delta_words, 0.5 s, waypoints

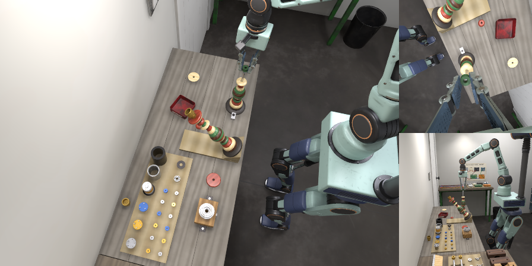R 177 784 631, 0 100 -1, -93 1 36, 21. Base. Camera 1077, 1 91 42, 100 -1 0

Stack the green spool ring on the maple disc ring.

R right 1 down 14 away 8 tipaway 0 close 11 B500500500
